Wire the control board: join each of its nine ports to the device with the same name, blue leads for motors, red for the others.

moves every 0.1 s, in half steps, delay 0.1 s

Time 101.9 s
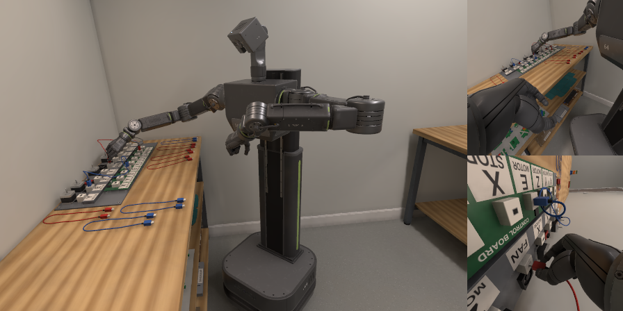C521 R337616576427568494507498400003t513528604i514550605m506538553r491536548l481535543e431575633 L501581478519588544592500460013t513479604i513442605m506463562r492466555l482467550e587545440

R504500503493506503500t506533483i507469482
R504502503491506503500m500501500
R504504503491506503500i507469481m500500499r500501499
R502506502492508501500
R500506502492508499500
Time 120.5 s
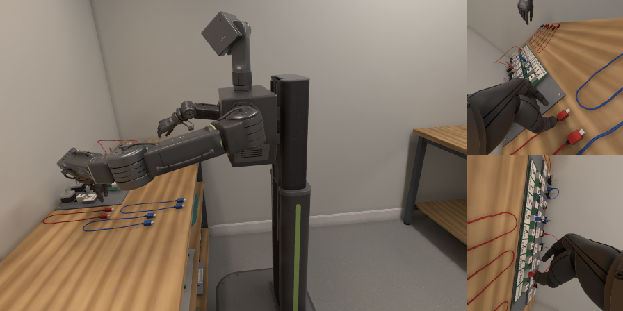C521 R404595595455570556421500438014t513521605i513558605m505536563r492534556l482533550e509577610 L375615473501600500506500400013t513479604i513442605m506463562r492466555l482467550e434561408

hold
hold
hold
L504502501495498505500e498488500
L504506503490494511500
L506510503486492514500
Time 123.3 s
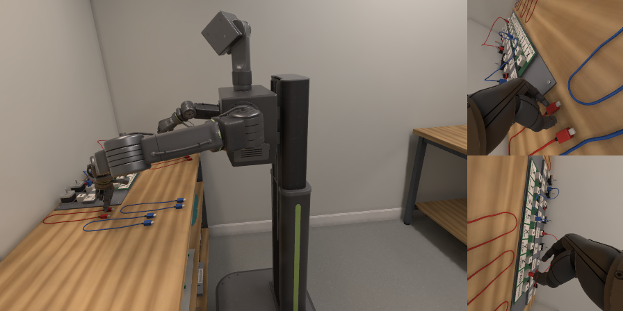C521 R404595595455570556421500438014t513521605i513558605m505536563r492534556l482533550e509577610 L375626473477594477524483405011t513477605i513443606m506463562r492466555l482467550e434553408

L509498493538518516500t499495500i500506500
L509500493540518517500t499496500i500506500
L507500493538518516500t500495500i501507500
L507500493534516516500t501496498i501505498
L505500495528514515500t502492497i502509496m500500498r500500498l500499498
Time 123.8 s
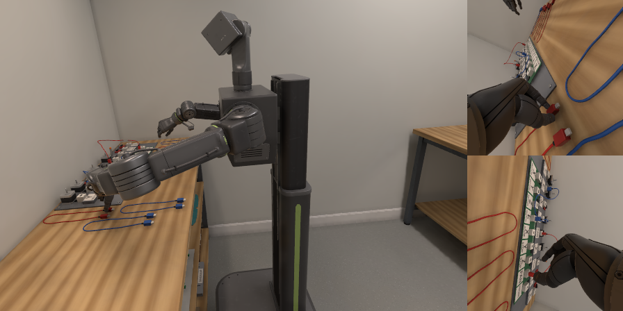C521 R404595595455570556421500438014t513521605i513558605m505536563r492534556l482533550e509577610 L376626473465594505513510401004t512473605i513449607m506463562r492466555l482467550e440562397

L505500495522510512500t502489496i502512495m500500497l501500498
L503500496515506507500i501510496r500500497l501500498
Lm500500497l501500498
Lr500500498
L502496498m500500497r500500498l500500498
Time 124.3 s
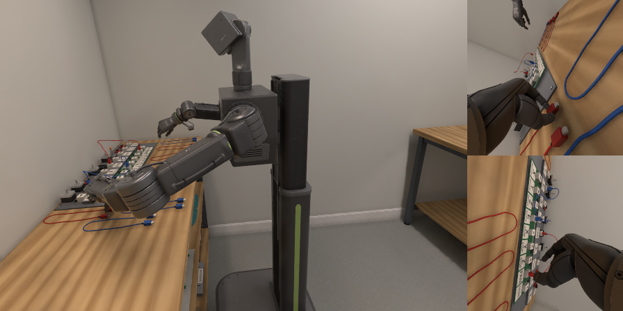C521 R404595595455570556421500438014t513521605i513558605m505536563r492534556l482533550e509577610 L377626473461590518506522403003t513472604i513450605m506463559r492466552l483467547e445570393

L502480498
L502464498m500500497r500500498l500500498
L502452498e495468491
L504450499e495466491
L502462498m500500498r500499498l500499499
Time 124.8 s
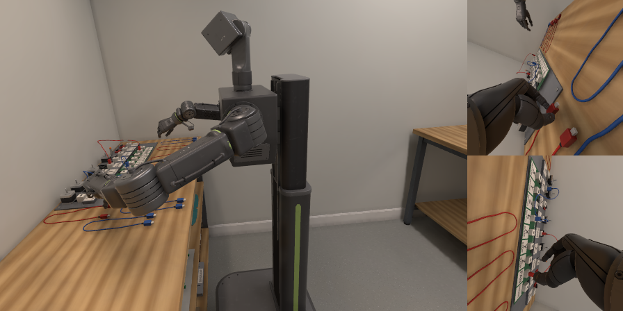C521 R404595595455570556421500438014t513521605i513558605m505536563r492534556l482533550e509577610 L377621473460590518506522403003t513472604i513450605m506463555r492467549l482467545e445568392

hold
L502492498
hold
hold
L529498523499494496500m500499499r499499499l500499499
L559498548495488491500
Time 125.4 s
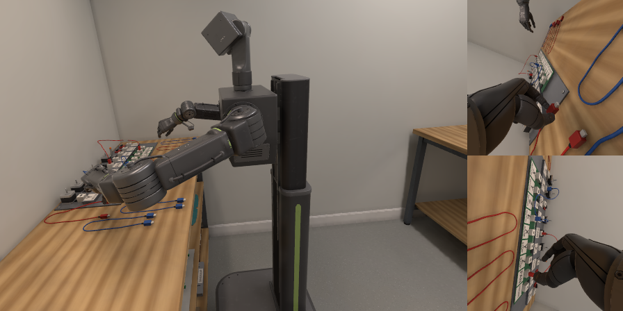C521 R404595595455570556421500438014t513521605i513558605m505536563r492534556l482533550e509577610 L377617473461590518506522403003t513472604i513450605m506463553r492466548l482466544e444565391

L591498576492482487500e477446518
L608498591490478484500e480482525
L615498600493474483500e482524536
L615496600493472483500e480546549
L613496600495472483500e477552563
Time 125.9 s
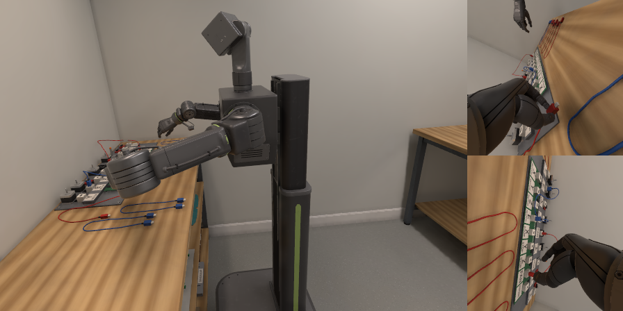C521 R404595595455570556421500438014t513521605i513558605m505536563r492534556l482533550e509577610 L393618486467594509518516403003t513472604i513450605m506462552r491465547l482465543e441560395

L613496600495472483500e473550577
L615500600494474485500
L615506600494478485500
L614508596494480487500
L607512591496484489500
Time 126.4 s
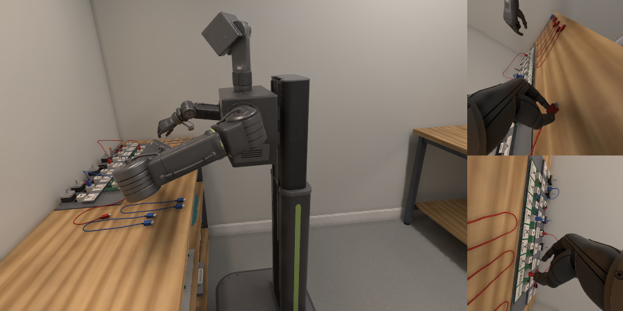C521 R404595595455570556421500438014t513521605i513558605m505536563r492534556l482533550e509577610 L415618506477597499537508408003t513472604i513450605m506462552r491465547l482465543e436570410

L593518576495486491500
L577524563497490493500
L552534541499492496500e505528558
L529538521e507522532
L511532506e506516511
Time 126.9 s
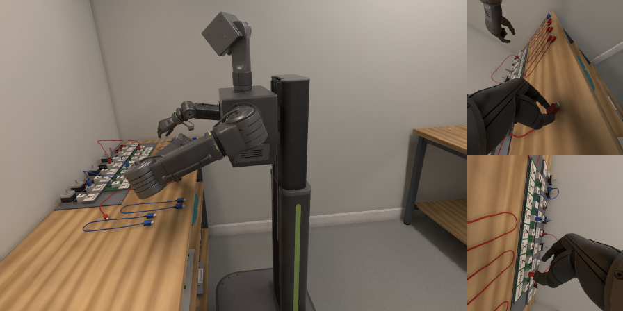C521 R404595595455570556421500438014t513521605i513558605m505536563r492534556l482533550e509577610 L434623522484599495547503412003t513472604i513450605m506462552r491465547l482465543e435579430

L504520499
hold
hold
hold
hold
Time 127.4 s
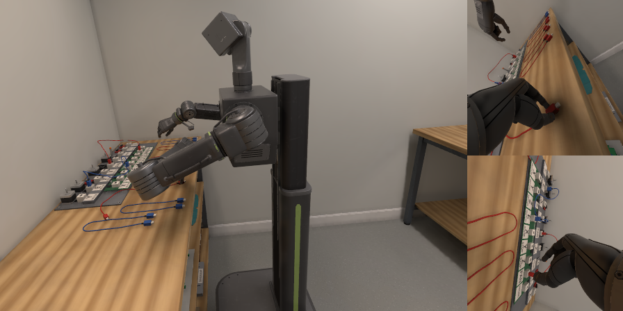C521 R404595595455570556421500438014t513521605i513558605m505536563r492534556l482533550e509577610 L435626522484599495547503412003t513472604i513450605m506462552r491465547l482465543e436580430

Lt500495499i501505499
Lt500499500i500500501
Lt500501500i500499500
L500502498t500502500i500499499
Lt500502500i500498499
Lt500503500i499497500
Lt500504500i499495500m500501504r500501503l500501502
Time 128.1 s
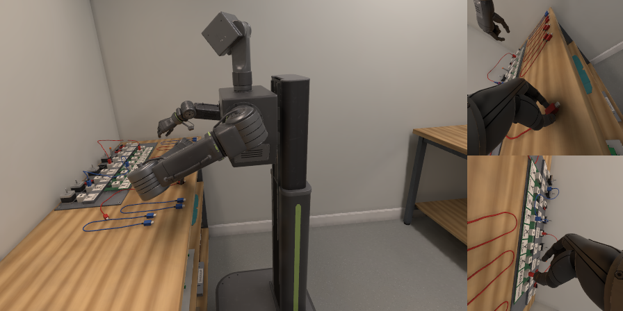C521 R404595595455570556421500438014t513521605i513558605m505536563r492534556l482533550e509577610 L434627522484599495547503412007t513474604i513448605m506462552r491465547l482465543e436581430

Lt500504500i500496500m500500504l501502503
Lm500501506r500501506l500501503
Lm499500504
Lt500501500m499500505l500500501
Lm500501503r500500502l500500501
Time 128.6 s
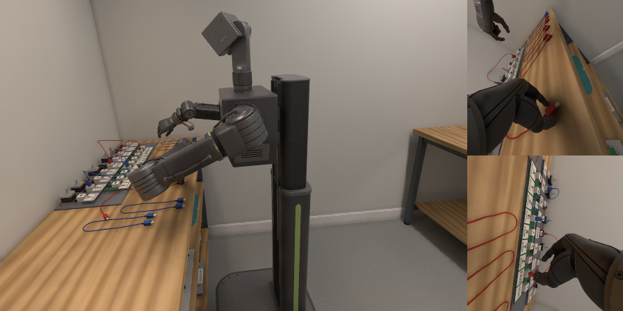C521 R404595595455570556421500438014t513521605i513558605m505536563r492534556l482533550e509577610 L434627522484599495547503412013t513478604i513442605m506463558r491466553l481466546e436581430

L504486499m500500503
L508462499r500500502l500500501
L510442502m500500501l501500501e484462510
L512434502l501500501e478444511
L510446502l500500501e480442513
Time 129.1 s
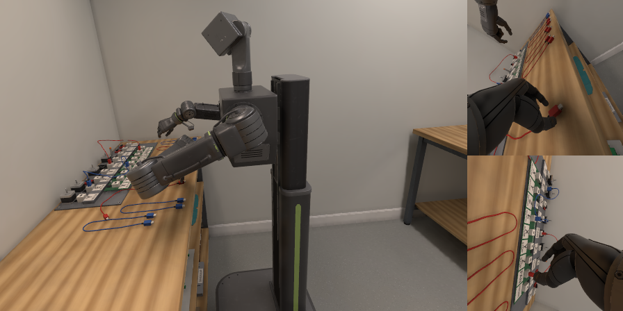C521 R404595595455570556421500438014t513521605i513558605m505536563r492534556l482533550e509577610 L435621523484599495547503412013t512479604i513442605m505463562r491466555l482467548e434576431

L508466501l500500501
Ll500500501
L502494498
hold
hold
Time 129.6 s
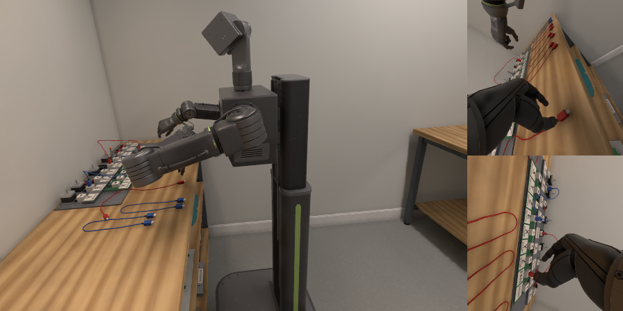C521 R404595595455570556421500438014t513521605i513558605m505536563r492534556l482533550e509577610 L436616523484599495547503412013t512479604i513442605m505464562r491466556l482467549e432571432

R498496498488504496500
R494496499477508494500
R488496498465514490500
R486498500459516489500
R486496500456516487500
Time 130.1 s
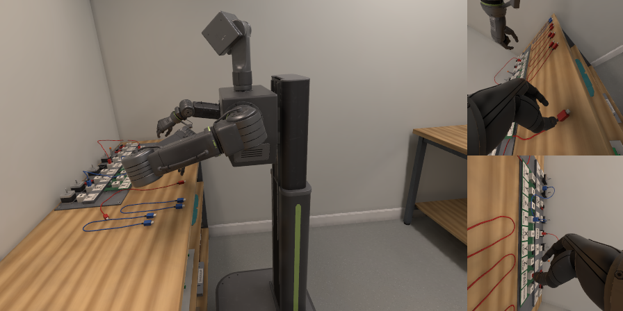C521 R402595595462579547418494443014t513521605i513558605m505536563r492534556l482533550e506576611 L436615523484599495547503412013t512479604i513442605m505464562r491466556l482467549e432571432

R486496500456518487500
R488496500454518486500
R486498500456518487500
R486498500454518486500
R486498500456516487500
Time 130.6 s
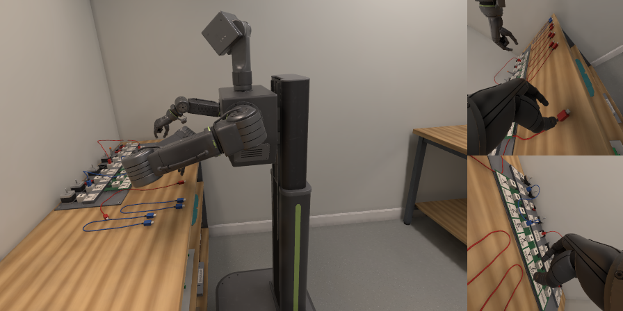C521 R400596595473593526411487456014t513521605i513558605m505536563r492534556l482533550e502574612 L436616523484599495547503412013t512479604i513442605m505464562r491466556l482467549e432571432

R486498500453518488500
R488498502453518488500
R488498502453518488500
R488498502456516487500e483484505
R486500502456518487500
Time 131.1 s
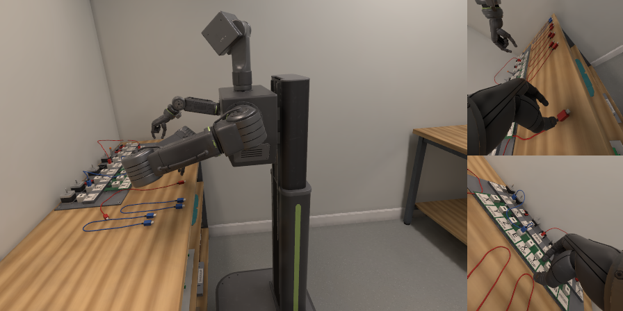C521 R397596594485599495405484473014t513521605i513558605m505536563r492534556l482533550e497572613 L436616523484599495547503412013t512479604i513442605m505464562r491466556l482467549e432571432

R486500502456518487500
R488502502454518486500
R488502500454518486500
R488502500453518488500
R488502500455518488500
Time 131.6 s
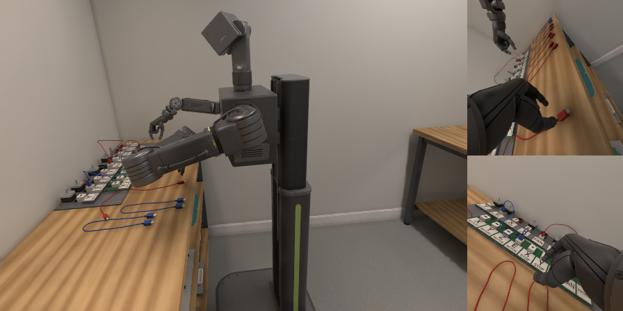C521 R394597594492595468402487488014t513521605i513558605m505536563r492534556l482533550e494570614 L436616523484599495547503412013t512479604i513442605m505464562r491466556l482467549e432571432

R488502500455518488500
R489502502456518487500e486494502
R490502500458516487500
R490502500460516487500
R492502501467512490500
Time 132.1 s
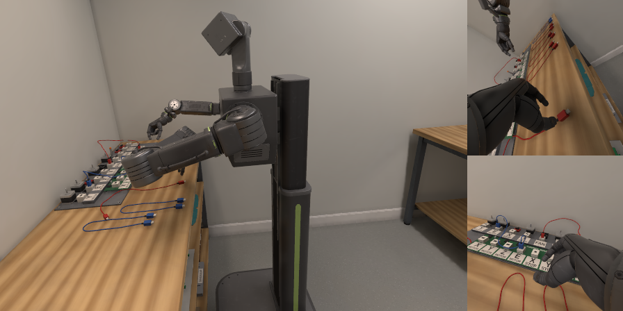C521 R391597593494580440400496504014t513521605i513558605m505536563r492534556l482533550e491570614 L436616523484599495547503412013t512479604i513442605m505464562r491466556l482467549e432571432

R494500499473510493500
R498500500483506495500
hold
hold
hold
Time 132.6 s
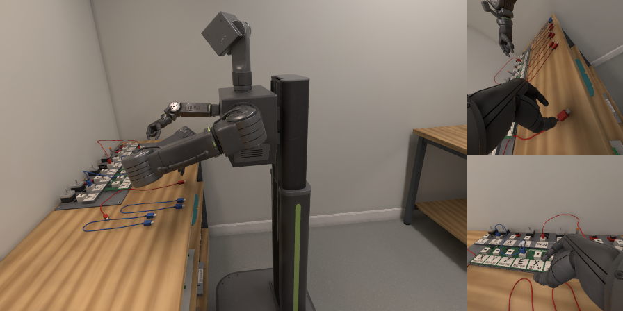C521 R390597593494572430400500509014t513521605i513558605m505536563r492534556l482533550e490571613 L436615523484599495547503412013t512479604i513442605m505464562r491466556l482467549e432571432

hold
B499500504
B495501516
B489503533
L505498497500500500500 B484505549
B480506562
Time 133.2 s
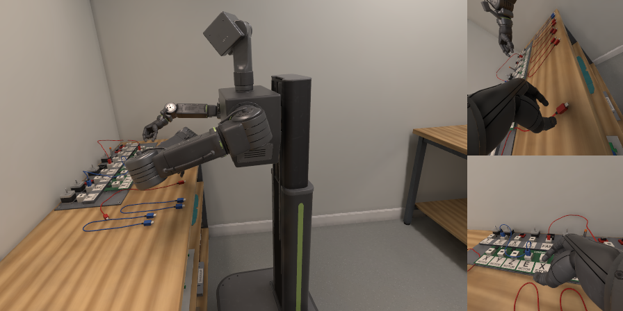C521 R385598582500572430400500501014t513521605i513558605m505536563r492534556l482533550e484571610 L437616516485599493554503416013t512479604i513442605m505464562r491466556l482467549e441571424

B477506570
B476506572
B478506569
B480505562
B484504551
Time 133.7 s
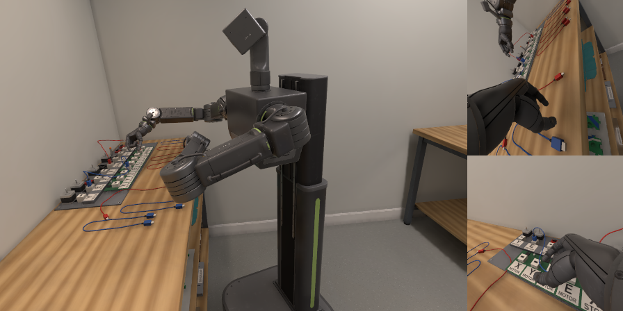C521 R379597545517572432403500476014t513521605i513558605m505536563r492534556l482533550e467571596 L445615494487599490573503431013t512479604i513442605m505464562r491466556l482467549e470571406

B489503535
B495502518
B498501511
B500500520
B500501537
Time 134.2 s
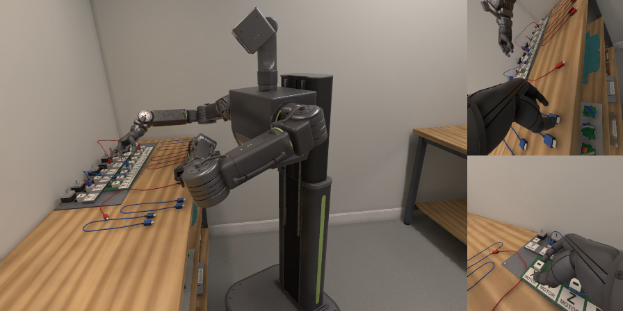C521 R378598534522572434405500469014t513521605i513558605m505536563r492534556l482533550e463571592 L448616487488599489578502437013t512479604i513442605m505464562r491466556l482467549e479571402

B500502554
B500503565
B500503571
B500503571
B500503567
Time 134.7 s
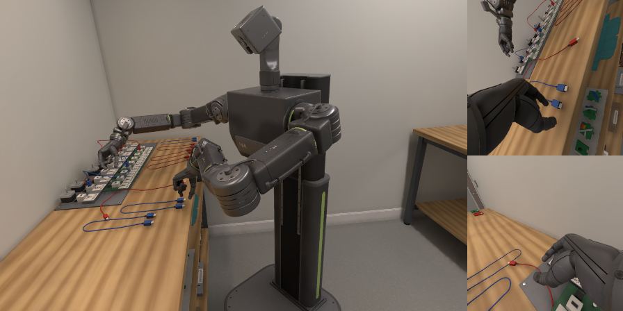C521 R373597498535572440413500450014t513521605i513558605m505536563r492534556l482533550e445571575 L451616467490599487589503455013t512479604i513442605m505464562r491466556l482467549e497571392

B500502558
R504498501 B500502545
B500501528
hold
hold
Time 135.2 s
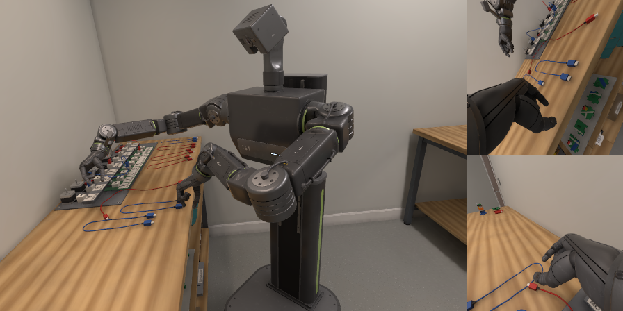C521 R374597470544572447423500436014t513521605i513558605m505536563r492534556l482533550e431571555 L456616453493599485595503470013t512479604i513442605m505464562r491466556l482467549e517571385

hold
hold
hold
hold
hold
